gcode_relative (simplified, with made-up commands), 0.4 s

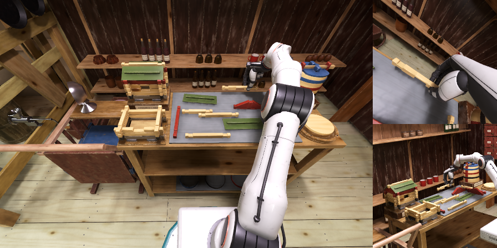R 843 -237 73, 0 0 -100, 100 0 0, 13, tips 22 50 176, 34 84 178, 9 84 178, -15 61 79, -31 60 72. Base. Camera 22 154 634, 67 0 -74, -1 -100 0

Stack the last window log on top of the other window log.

G91 G1 X-37.0 Y57.6 Z26.3 A0.0 B0.0 C0.0 S0.0
